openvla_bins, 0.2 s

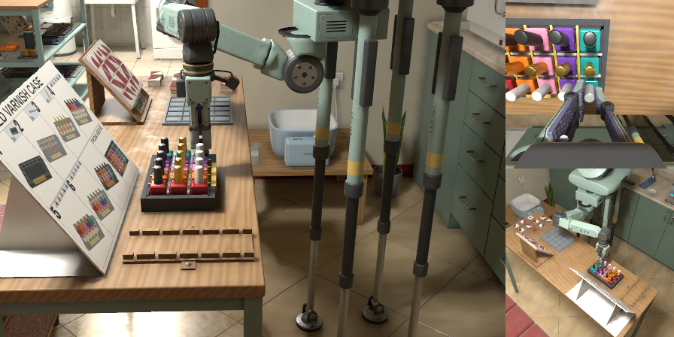R -113 -64 1348, 0 92 40, -5 -40 91, 15. Base. Camera 562, 1 -92 -40

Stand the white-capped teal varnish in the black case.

128 129 129 128 128 128 17 128 128 128
